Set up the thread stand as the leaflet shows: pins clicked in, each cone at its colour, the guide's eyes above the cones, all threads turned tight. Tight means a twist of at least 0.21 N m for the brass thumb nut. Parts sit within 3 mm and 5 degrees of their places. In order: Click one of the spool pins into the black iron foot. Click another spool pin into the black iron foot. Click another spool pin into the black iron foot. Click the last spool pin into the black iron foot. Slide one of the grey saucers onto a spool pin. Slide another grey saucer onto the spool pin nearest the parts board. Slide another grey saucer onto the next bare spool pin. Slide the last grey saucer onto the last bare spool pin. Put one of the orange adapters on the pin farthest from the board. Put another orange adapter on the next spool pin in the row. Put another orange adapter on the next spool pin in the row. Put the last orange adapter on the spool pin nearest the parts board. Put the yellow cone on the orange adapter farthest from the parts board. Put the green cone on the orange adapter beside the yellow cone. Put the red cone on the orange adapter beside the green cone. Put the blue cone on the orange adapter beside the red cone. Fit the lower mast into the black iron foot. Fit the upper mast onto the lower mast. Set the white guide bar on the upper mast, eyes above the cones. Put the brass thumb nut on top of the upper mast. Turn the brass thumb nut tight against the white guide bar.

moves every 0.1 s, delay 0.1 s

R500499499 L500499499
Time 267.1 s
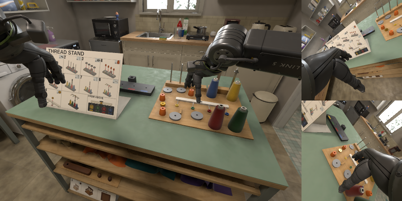C534 R535564356500600500483500598080t513490603i518589604m503590605r489590602l476588586e601525290 L444540317500600500518500402081t513510603i518411604m503410605r489410602l476412586e397502238 E491534

R500498499 L500498499
R500493499e499494501 L500494499e500494501
R500487499e499487501 L500487499e500487501
R500479498e500479501 L500479498e500479501
R500473498e499474501 L500473498e500474501
R500467498e499471500 L500467498e501471500
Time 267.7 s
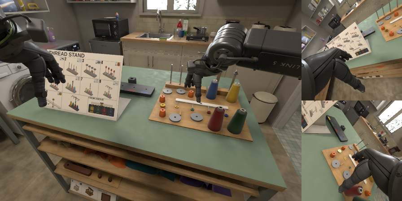C534 R535563356500600500483500598080t513490603i518589604m503590605r489590602l476588586e601525289 L444539317500600500518500402081t513510603i518411604m503410605r489410602l476412586e397501238 E491534

R500466499e498471501 L500467499e501471501
R500467499e498471501 L500467499e501472501
R500472499e499473501 L500472499e500473501
R500473499e499473501 L500473499e500473501
R500473499e499473501 L500474499e500473501
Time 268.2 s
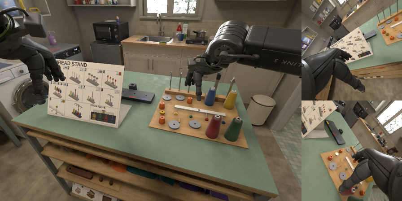C534 R535562356500600500483500598080t513490603i518589604m503590605r489590602l476588586e601524289 L444538317500600500518500402081t513510603i518411604m503410605r489410602l476412586e397501238 E491534

R500472499e499473501 L500472498e500473501
R500472499e499473501 L500472498e500473501
R500473499e499473501 L500473498e500473501
R500472499e499473501 L500472499e501473501
R500473499e499474501 L499474499e501473501
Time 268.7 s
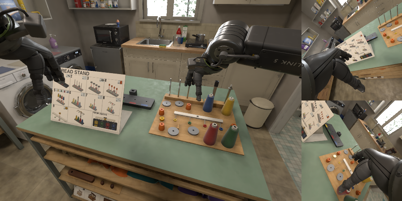C534 R535562356500600500483500598080t513490603i518589604m503590605r489590602l476588586e601524289 L444538317500600500518500402081t513510603i518411604m503410605r489410602l476412586e397501238 E491534

R500472498e499474501 L500473499e501473501
R500473498e499474501 L500473499e500474501
R500474498e499474501 L500473499e500474501
R500477499e499474501 L500476498e499475501
R500482499e500477501 L500482498e498477502
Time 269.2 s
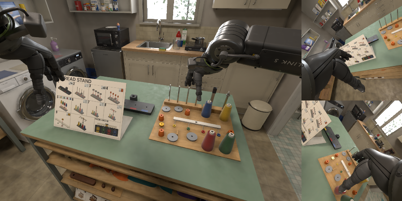C534 R535562356500600500483500598080t513490603i518589604m503590605r489590602l476588586e601524289 L444538317500600500518500402081t513510603i518411604m503410605r489410602l476412586e397501237 E491534

R500488499 L500489498e499485502
hold
hold
hold
E497500
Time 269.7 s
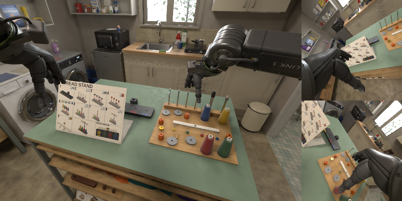C534 R535564356500600500483500598080t513490603i518589604m503590605r489590602l476588586e601525289 L444540317500600500518500402081t513510603i518411604m503410605r489410602l476412586e397502238 E491534

E481502
E453505
E419509
E388512
E364515
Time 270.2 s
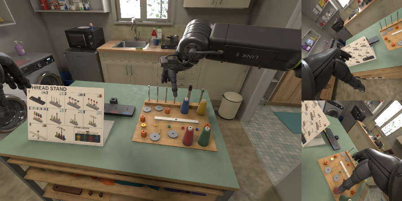C535 R507563360500600500463500593080t513490603i518589604m503590605r489590602l476588586e586524309 L427539304500600500538500407081t513510603i518411604m503410605r489410602l476412586e397501216 E479536

E350516
E347516
E357515
E377513
E407510
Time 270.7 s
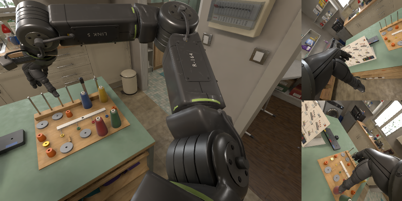C540 R413561329500600500409500541080t513490603i518589604m503590605r489590602l476588586e506522346 L395537232500600500591500459081t513510603i518411604m503410605r489410602l476412586e433499148 E435540

E442507
hold
hold
hold
hold
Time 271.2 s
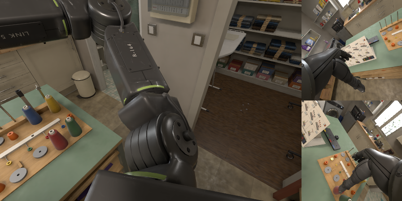C542 R390560303500600500401500516080t513490603i518589604m503590605r489590602l476588586e475522344 L397537205500600500599500484081t513510603i518411604m503410605r489410602l476412586e456499134 E420542

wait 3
Rr500499500
Ri501500500m501500500r500485501l500495502
Ri502500500r501459492l503472506
Rm502500500r502447467l506450491
Rr502463457l506452467
Rr501485466l501474462
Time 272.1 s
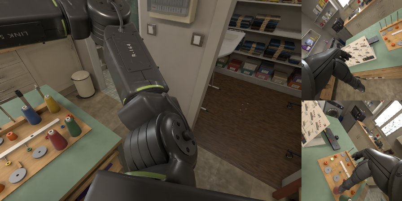C542 R390560303500600500401500516080t513490603i519589604m504590605r490548593l480559591e474522344 L397537205500600500599500484081t513510603i518411604m503410605r489410602l476412586e457499134 E420542

Rl501495475
Rr500499494l501501490
R501500499r500500496
R501500498499500500500l500501498
R500501494497500501500l500500499
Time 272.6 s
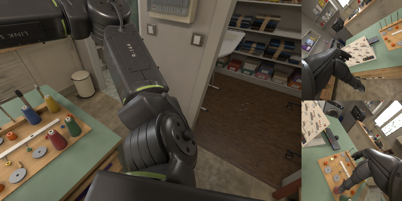C542 R390560303500600500401500516080t513489603i520589604m505590605r491533557l482532551e474522344 L397537205500600500599500484081t513510603i518411604m503410605r489410602l476412586e457499134 E420542

R499502487493499501500l500500499
R498503480488499501500
R496504472483499501500e491513502
R495504465478499501500e490517503
R495503459473499501500e489521504
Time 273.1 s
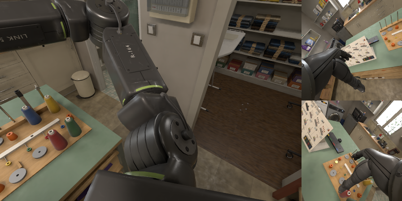C542 R389562296500599488401501515080t513489603i520589604m505590605r491534556l482533550e473523344 L397537205500600500599500484081t513510603i518411604m503410605r489410602l476412586e457499134 E420542

R496500454467500501500e489524504
R496495451461501500500e489528505
R497489450456503499500e490532505
R497482453451504497500e491535505
R497474458446506495500e494539506
